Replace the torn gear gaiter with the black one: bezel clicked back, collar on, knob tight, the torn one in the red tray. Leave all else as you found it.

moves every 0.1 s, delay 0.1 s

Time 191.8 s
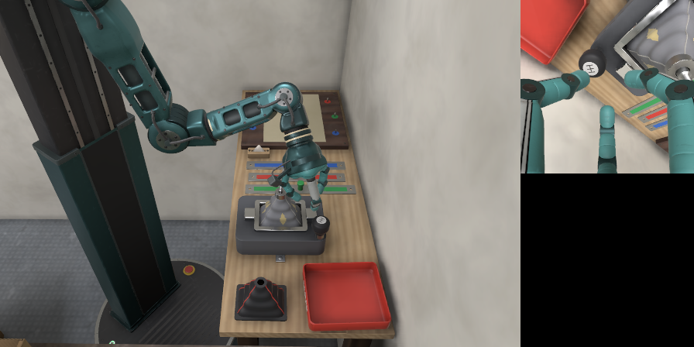C542 R523674423520598498473507596045t500470652i526515653m473516652e442639436

R470498522500489509500
R479515516501491513500
R489523509501493513500
R497524503500495510500
R500522500
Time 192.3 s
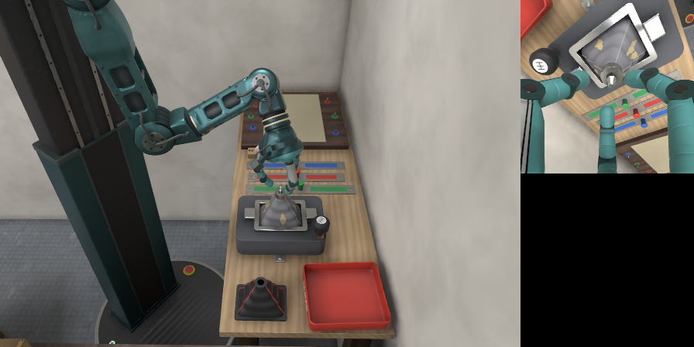C542 R510676432505600500457502590045t500470652i526515653m473516652e439640437

R500517500
R499510500
hold
hold
Rt500503500i497498500m502499500
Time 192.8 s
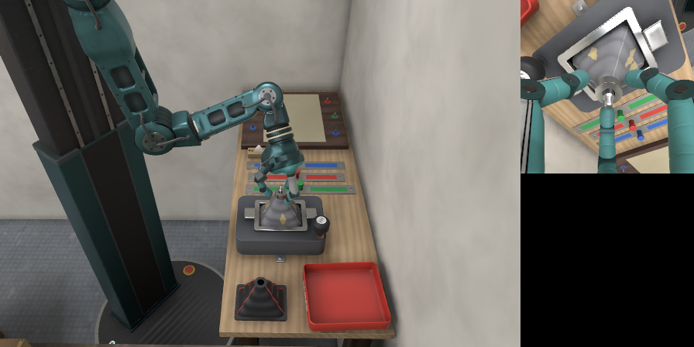C542 R510684432500600500455500589045t500470652i526515653m473516652e439640437

Rt500505500i495497500m504498500
hold
Rt500505500i495497500m504498500
Rt500505500i495497500m504498500
Rt500505500i495497500m504498500
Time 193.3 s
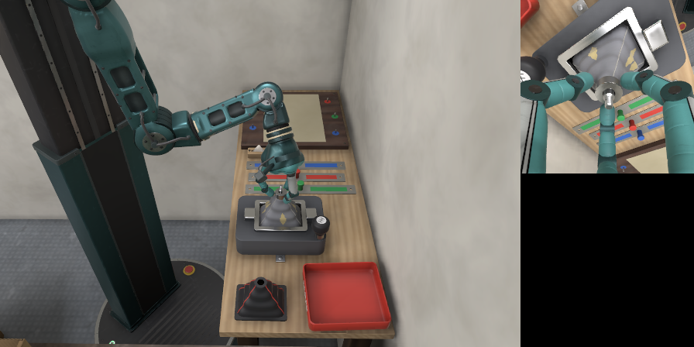C542 R510684432500600500455500589033t500476652i521512653m477513652e438640437

Rt500505500i495497500m504498500
Rt500505500i500500499m504498500
Rt500499500m504498500
Rt500503498i494496497m504498498
Rt500506497i488493496m507496496
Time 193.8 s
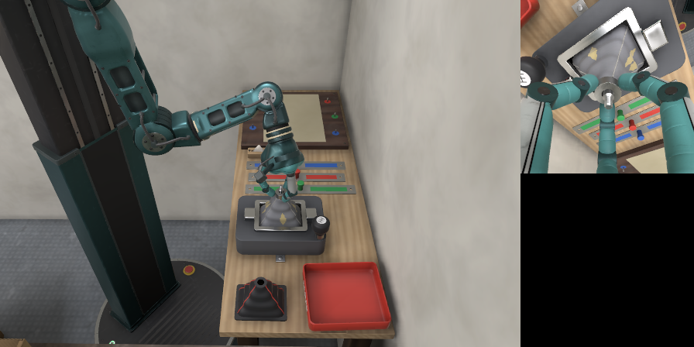C542 R510684432500600500455500589027t500479653i520511653m481511653e438640437

hold
Ri490494496
hold
hold
R501491500
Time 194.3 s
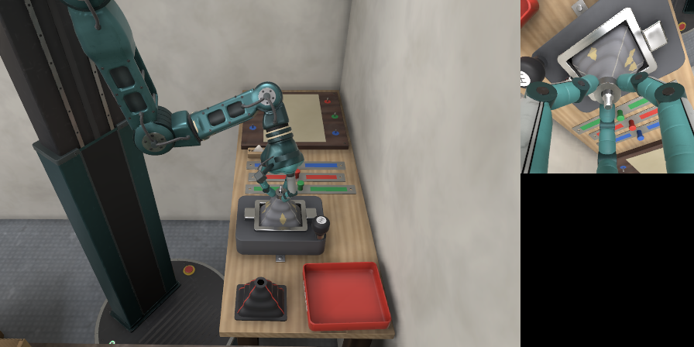C542 R510684432500600500455500589025t500480652i518510653m482511652e438640437

R501480500
R500472499
R497469497t500507497i489493494m508496496
R484479490500499501500i490494495m507496497
R470493482i489493495m508496497
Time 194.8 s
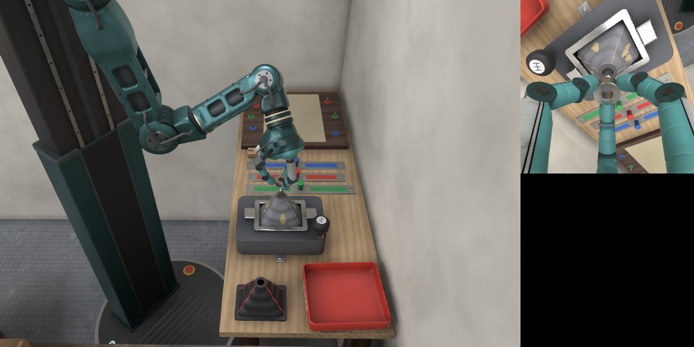C542 R507671430500600500455500589024t500481652i518510653m482511652e439640436

R465511479500499500500t500506498i491494496
R467525480500498500500i491494496m507496497
R471534482i491494496
R475538485500499500500i491494496
R481539489500499500500
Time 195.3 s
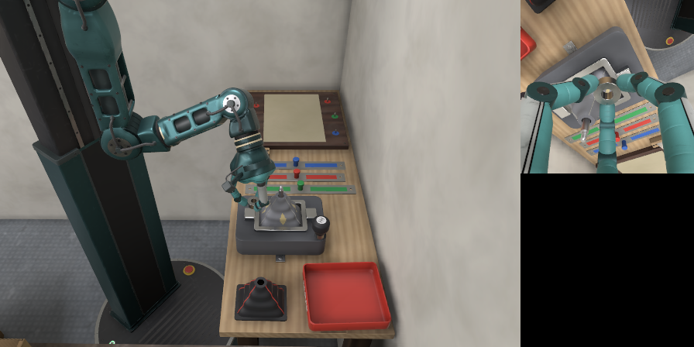C542 R491685419500600500453500588024t500481652i518510653m482511652e418641434

R486538492500499500500t500507497i489493495m508496497
R492534495500499500500t500508496i488492494m509495496
R495529497t500509496i488492494m510495496
R498521499i488492494
R499515500t500506498i491494496m508496497
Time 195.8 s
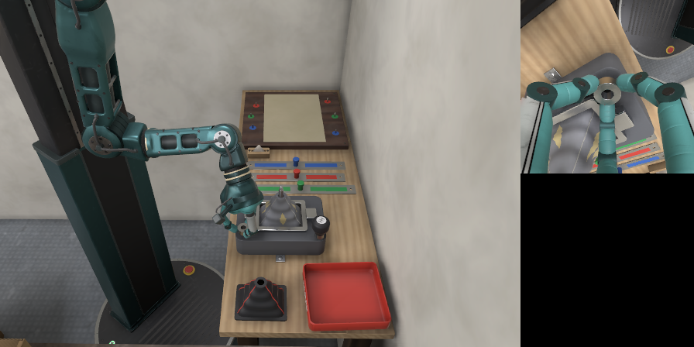C542 R486701416499600501451499587024t500481652i518510653m482511652e412640435

R500507500t500502499i497498499m503499499
R500502500t500499500i501500500m499500500
Rt500499500i501501500m499501500
Rt500499499i502501500m498501499
Rt500498500i503502501m498501500
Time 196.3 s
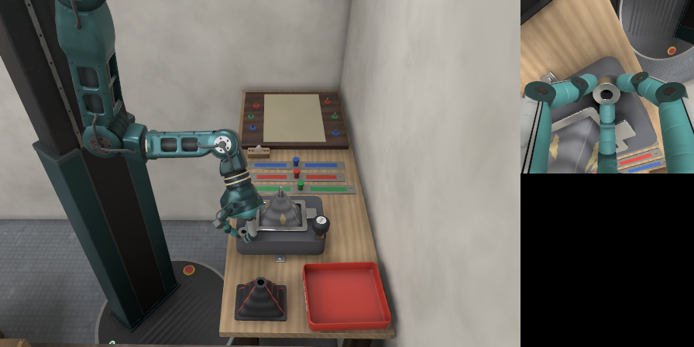C542 R486704417500600500451499587027t500479652i518510652m480511652e412640435

Rt500494500i507504501m495503500
Rt500493500i510506500m494503500
Ri510506500m494503500
Ri505503500m495503501
Ri500500501m495503501
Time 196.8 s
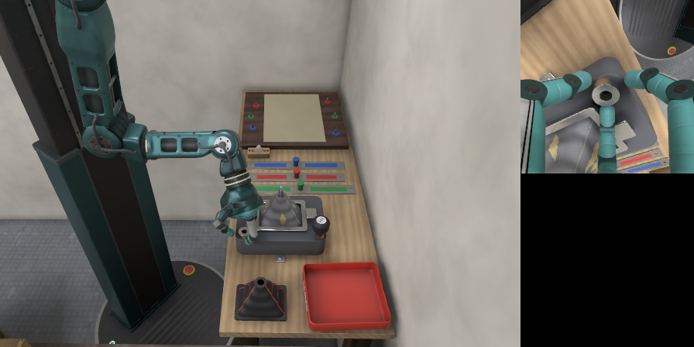C542 R486704416500600501451499587043t500471652i527516652m475515651e412640435

Ri498499500
Rm496502502
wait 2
R501488504t500497500i502501500m494503501
R501478510
R502481523m500500499
